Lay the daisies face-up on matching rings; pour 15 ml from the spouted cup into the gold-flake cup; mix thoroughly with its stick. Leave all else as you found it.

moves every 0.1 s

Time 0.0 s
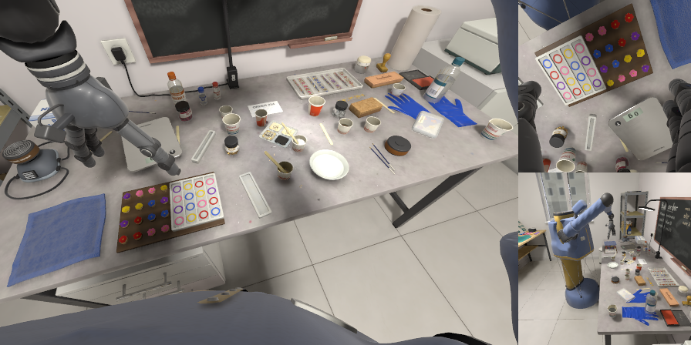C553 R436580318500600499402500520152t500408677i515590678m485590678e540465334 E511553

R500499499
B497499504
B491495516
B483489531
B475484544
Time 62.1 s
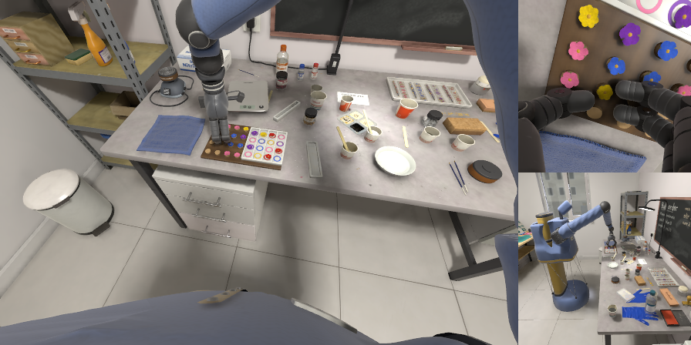C553 R470626385500600500511500401022t500477659i515521660m485521660e556482346 E511553

Rt500506500i500495500m500495500
Ri500495500
Rt500504500i500495500m500495500
Rt500499500i500499500m500499500
Rt500501499i500498499m500498499
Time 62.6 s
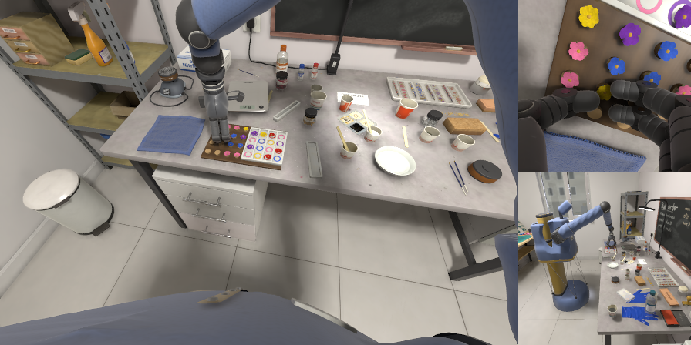C553 R470626385500600500511500401011t500482659i515516660m485516660e556482346 E511553

Ri500498499m500498499
Rt500500501i500499500m500499500
Rt500500501
Rt500502500i500498500m500499500
Rt500501499i500499500m500500501
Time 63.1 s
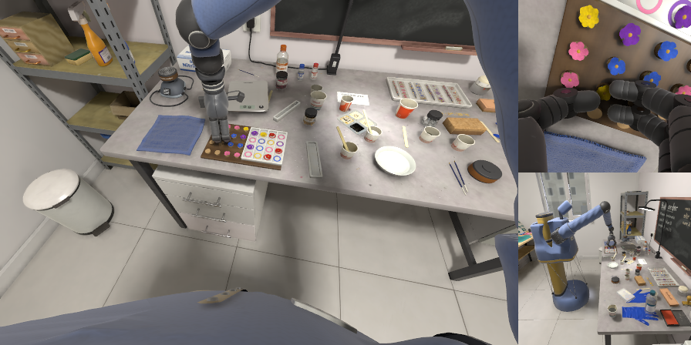C553 R470626385500600500511500401008t500484659i515514660m485514660e556482346 E511553

R499496499t500502498i500498499m500498499
R499494499t500502499
R502491497m500498499
R506490494
R514489488e513490494
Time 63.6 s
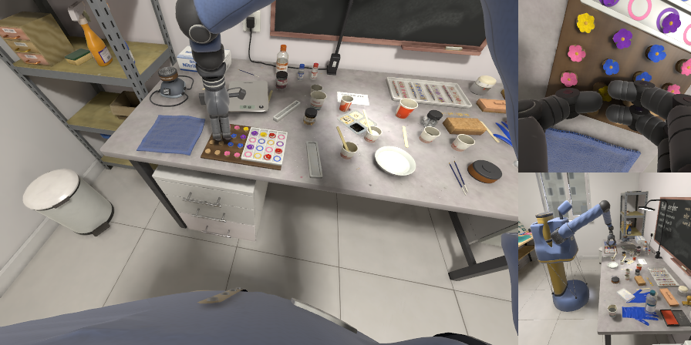C553 R472622383500600500512500401004t500486657i515513659m485513659e558480345 E511553

R522489481e521487492
R528490476e529488492
R532494472e534491492
R534497471t500499501i500500501m500501501e534493492
R533499471e533494492
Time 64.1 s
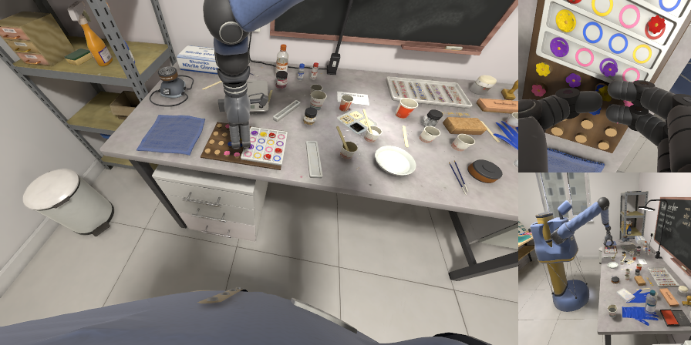C553 R489618370500600501511501401005t500486658i515513660m485513659e574472340 E511553

R529503474e528498495
R524507479i500501500e522502497
R517508485e514504500
R508509491e507505502
R502508496
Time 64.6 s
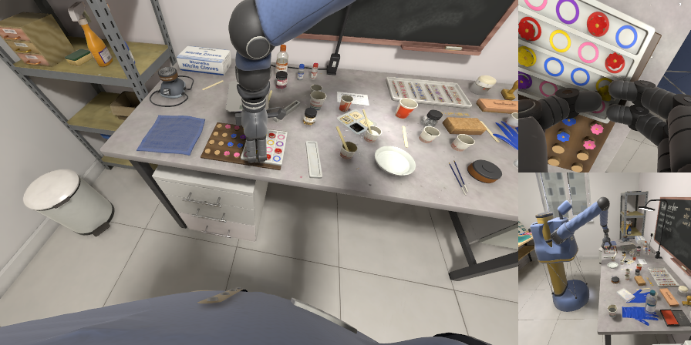C553 R499623361500600500511500401006t500485658i515514660m485513660e584472338 E511553

R500507499
R500503500
hold
R499499499
hold
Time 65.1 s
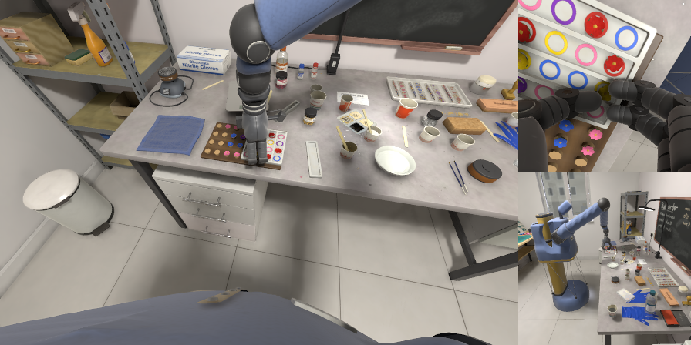C553 R499625361500600500511500401006t500485658i515514660m485513660e584474339 E511553

hold
hold
hold
Rm500501500
Rt500497500i500503500m500503500
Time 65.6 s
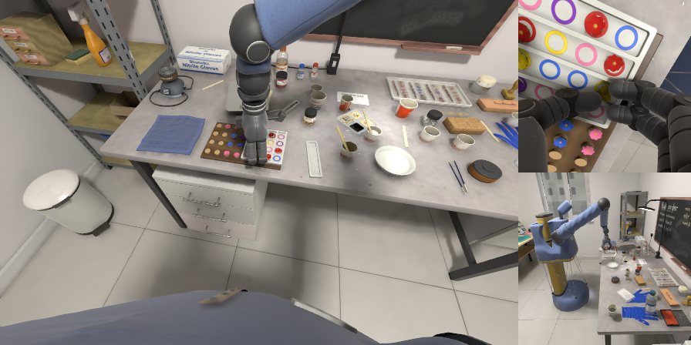C553 R499625361500600500511500401006t500485658i515514660m485514660e584474339 E511553

Rt500494500i500506500m500506500
Rt500493500i500507500m500507500
hold
hold
hold
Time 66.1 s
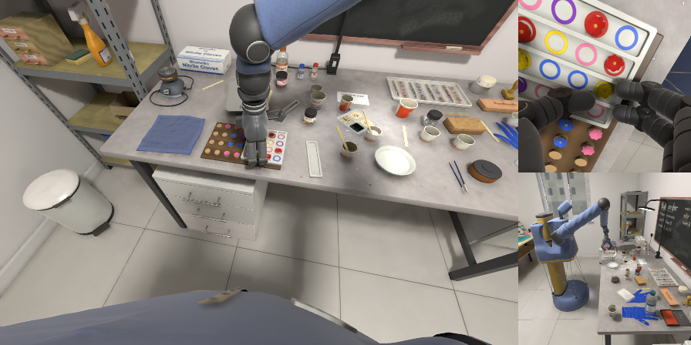C553 R499625361500600500511500401021t500478658i515521660m485521660e584474339 E511553

hold
R499498499
R499496499
R498494501
R496492504
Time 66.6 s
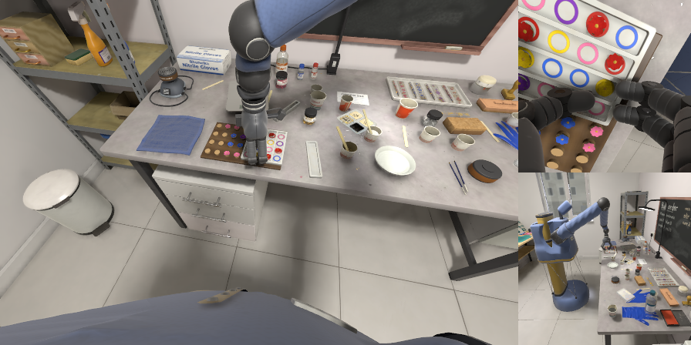C553 R498623361500600500511500401021t500478658i515521660m485521660e584473338 E511553

R492490508
R486490516
R480492523500501500500
R476494528500502500500e477504507
R474495531500502500500e473506508
